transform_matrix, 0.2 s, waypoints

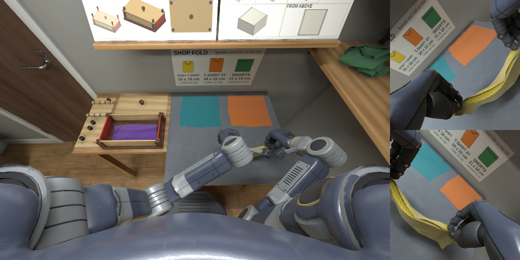R 349 -333 143, 0 0 -100, 99 17 0, 0, tips 14 44 124, 23 53 125, 1 50 127, -13 47 121, -28 49 110. L 352 -153 144, 0 0 -100, -98 18 0, 0, tips 15 -39 125, 21 -50 126, 4 -48 126, -12 -47 122, -28 -49 109. Base. Head 0 60. Camera 99 -2 724, 50 0 -87, 0 -100 0
right matrix: -0.170 0.985 -0.005 0.349 0.985 0.170 0.002 -0.333 0.003 -0.004 -1.000 0.143; gripper: 0.000; thumb: 0.014 0.044 0.124; index: 0.023 0.053 0.125; middle: 0.001 0.050 0.127; ring: -0.013 0.047 0.121; little: -0.028 0.049 0.110
left matrix: -0.177 -0.984 0.003 0.352 -0.984 0.177 0.003 -0.153 -0.003 -0.002 -1.000 0.144; gripper: 0.000; thumb: 0.015 -0.039 0.125; index: 0.021 -0.050 0.126; middle: 0.004 -0.048 0.126; ring: -0.012 -0.047 0.122; little: -0.028 -0.049 0.109
base: 0.000 0.000 0.000
head: 0.001 1.048

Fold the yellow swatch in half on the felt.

right matrix: -0.170 0.985 -0.004 0.347 0.985 0.170 0.004 -0.309 0.005 -0.003 -1.000 0.145; thumb: 0.019 0.077 0.105; index: 0.020 0.036 0.116; middle: 0.005 0.038 0.120; ring: -0.013 0.047 0.122; little: -0.028 0.050 0.110
left matrix: -0.176 -0.984 0.001 0.349 -0.984 0.176 0.006 -0.128 -0.006 0.000 -1.000 0.145; thumb: 0.020 -0.077 0.104; index: 0.019 -0.028 0.114; middle: 0.005 -0.036 0.120; little: -0.028 -0.050 0.109
